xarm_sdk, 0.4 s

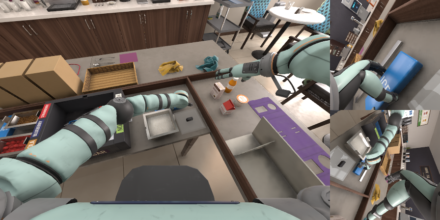R 471 -261 314, 56 -12 -82, 21 98 0, 81, tips 13 -10 103, 18 89 104, 3 90 105. L 555 -35 12, -4 16 -99, -96 -26 0, 54, tips 13 -6 105, 20 -73 106, 5 -72 106. Base. Head 0 50. Camera 122 -2 607, 56 0 -83, 0 -100 0
right.set_servo_cartesian([470.8, -261.5, 313.7, 179.8, 35.0, 167.9])
right.set_gripper_position(850)
right.move_thumb(12.7, -10.4, 103.3)
right.move_index(17.8, 89.1, 104.2)
right.move_middle(3.4, 89.7, 105.3)
left.set_servo_cartesian([554.7, -35.0, 12.3, -180.0, 9.6, -74.7])
left.set_gripper_position(570)
left.move_thumb(12.6, -5.7, 104.7)
left.move_index(20.1, -72.7, 105.8)
left.move_middle(5.5, -71.8, 105.6)
base.move(0.0, 0.0, 0.0)
head.move(0.0, 50.1)

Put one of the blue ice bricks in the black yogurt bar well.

right.set_servo_cartesian([470.6, -261.5, 313.8, 179.8, 35.0, 167.9])
right.move_thumb(12.6, -10.3, 103.3)
right.move_index(17.8, 89.0, 104.3)
right.move_middle(3.4, 89.6, 105.3)
left.set_servo_cartesian([554.9, -35.1, 17.2, -180.0, 9.6, -74.7])
left.set_gripper_position(366)
left.move_thumb(14.8, -36.8, 98.6)
left.move_index(18.8, -56.1, 103.4)
left.move_middle(4.7, -55.1, 101.0)
base.move(0.0, -0.1, 0.0)
head.move(-0.1, 50.0)
